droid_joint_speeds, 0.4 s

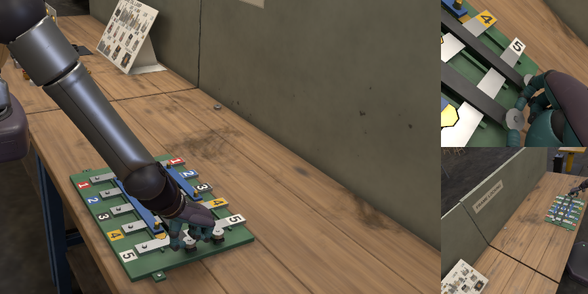R joints 81 61 27 97 42 18 -113, 396 -363 34, 0 0 -100, 100 8 0, 14, tips 14 26 107, 18 66 108, 7 45 63, -10 42 56, -22 41 51. Torso joints 769. Base. Camera -12 -1109 702, 48 75 -45, 86 -51 5

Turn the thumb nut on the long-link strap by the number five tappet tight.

[0.23, 0.10, 0.34, 0.18, 0.18, -0.58, 0.03, 1.00, 0.003, 0.000, -0.003, 0.000, 0.000, 0.000, 0.000, 0.000, 0.000, 0.000, 0.000, 0.000, 0.000, 0.000, 0.000, 0.000, 0.000, 0.000, 0.000]
